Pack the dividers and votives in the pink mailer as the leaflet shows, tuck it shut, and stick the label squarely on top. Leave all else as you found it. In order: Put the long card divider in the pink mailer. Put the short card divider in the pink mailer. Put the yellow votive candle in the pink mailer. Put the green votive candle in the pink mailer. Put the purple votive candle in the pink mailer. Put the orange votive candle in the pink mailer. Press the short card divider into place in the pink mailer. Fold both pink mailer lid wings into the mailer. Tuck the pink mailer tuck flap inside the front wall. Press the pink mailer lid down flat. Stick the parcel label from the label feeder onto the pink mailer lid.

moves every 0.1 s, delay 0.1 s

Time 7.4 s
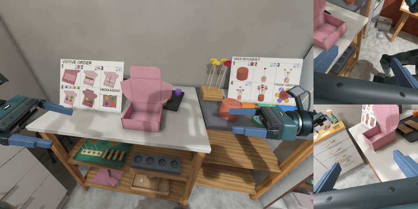C534 R560564326412526539544514589110e618588241 L433559314586548516516505401110e376578245 E509534

hold
R500497500 L500497500
R500491500e500491500 L500491500e500491500
R500483500e500482500 L500483500e500483500
R500477500e500478501 L500477500e500478501
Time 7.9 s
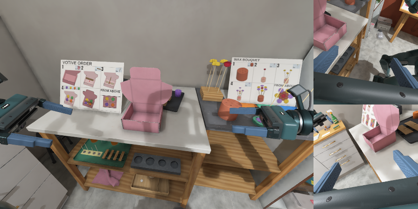C534 R560563326412526539544514589110e618588241 L433558314586548516516505401110e376577246 E509534

R500475500e501477502 L500475500e499477502
R500477500e501478501 L500477500e499477501
R500480500e500480500 L500480500e500480499
R500480500e500480500 L500481500e500480499
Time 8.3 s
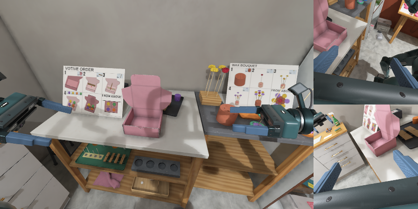C534 R560562326412526539544514589110e618587242 L433557314586548516516505401110e375577246 E509534

R500482500e499481499 L500482500e501481499
R500488500e498484497 L500487500e502485498
R500495500
hold
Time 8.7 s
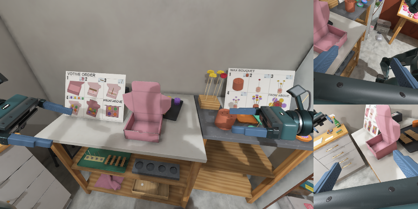C534 R560564326412526539544514589110e618588241 L433559314586548516516505401110e376578246 E509534

hold
hold
hold
B502500501
B510503508
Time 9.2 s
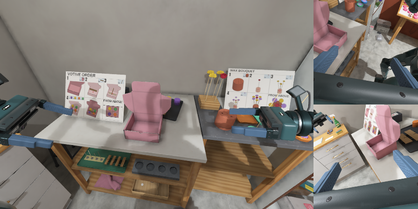C534 R560564326412526539544514589110e618588241 L433559314586548516516505401110e376578246 E509534

B523508520
B536512532
B547516541
B554518546
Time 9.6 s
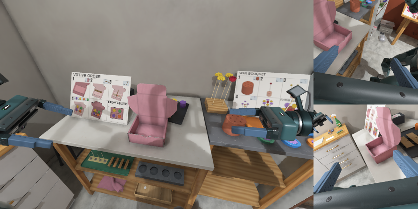C534 R560564326412526539544514589110e617588246 L433559314586548516516505401110e375578247 E509534

B555519547
B552518545
B545515540
B535512531
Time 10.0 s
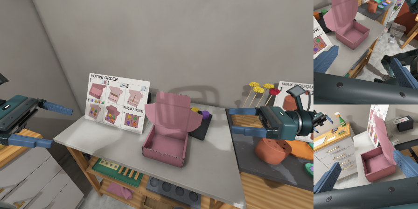C534 R560564326412526539544514589110e617588245 L433559314586548516516505401110e376578246 E509534

B522507519
hold
hold
hold
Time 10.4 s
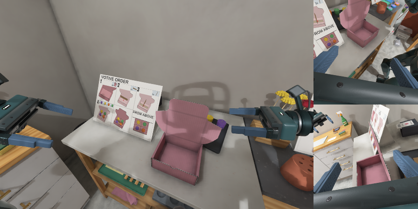C534 R560564326412526539544514589110e618588240 L433559314586548516516505401110e376578245 E509534

hold
hold
hold
hold
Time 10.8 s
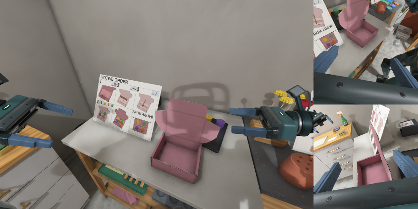C534 R560564326412526539544514589110e618588241 L433559314586548516516505401110e376578245 E509534

E497503
E480517
E454539
E433556
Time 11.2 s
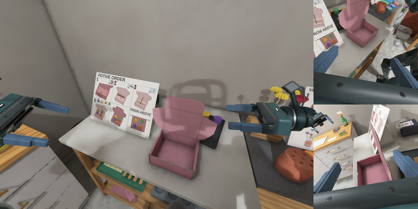C538 R553562331409526533537514592110e616587250 L427558309585548522523505403110e375577237 E505538

E432557
E452539
hold
hold
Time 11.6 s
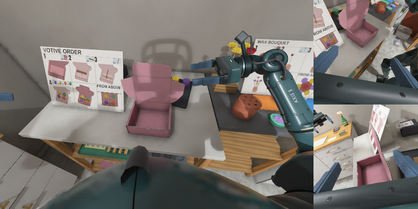C549 R528559342404526511515514598110e608583279 L411554292577548542545505411110e377573210 E492549

hold
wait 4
L500500501
L501501502501500500500
L501501505502500501500
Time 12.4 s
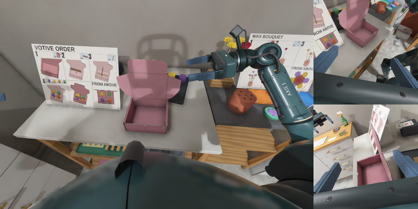C549 R527558343404526510514514598110e608583280 L410554292577548542546505411110e377573209 E491549

L502501508504500501500
L503502510505501501500e501505506
L504503512506501502500
L504503516507501502500
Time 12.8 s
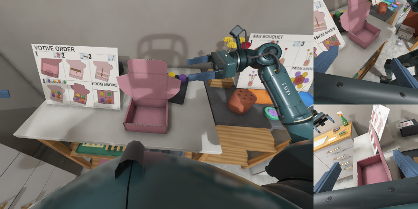C549 R527558343404526510514514598110e608583280 L411555295576547545545511411110e377574211 E491549

L505504518508501503500e500504509
L506504520509501503500e501506511
L508504522511501504500e501506512
L509504523512502505500e500504512
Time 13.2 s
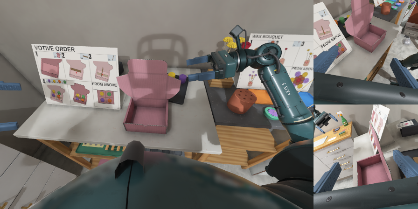C549 R527559343404526510514514598110e608583280 L414557305575544550542527413110e377575216 E491549

L511504525513502505500e501505514
L512504527514502506500e501505516
L514503528516502508500
L516502529517503509500
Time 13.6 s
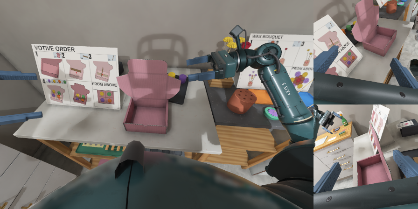C549 R527558343404526510514514598110e608583280 L419558315573541555536545418110e377577223 E491549

L518502529518504509500
L520501530519504510500e501502520
L522500529520504512500e500499520
L524499528521504513500e500498521
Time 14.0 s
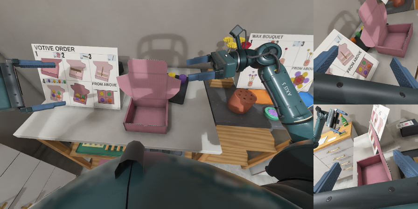C549 R527558343404526510514514598110e608583280 L427559328570536561523570433110e377577232 E491549

L527498527522505514500e501498522
L529497526524505516500e501496523
L530495525526506517500e501494523
L530493524528506518500e501492524
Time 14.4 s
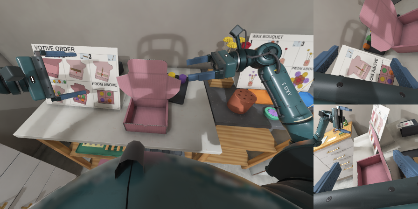C549 R527558343404526510514514598110e608583280 L439558340568530567499592460110e378576242 E491549

L528490524531505521500e500490523
L524484526538503526500e499487523
L518475527547501531500e498484521
L510466524553499535500e497482517
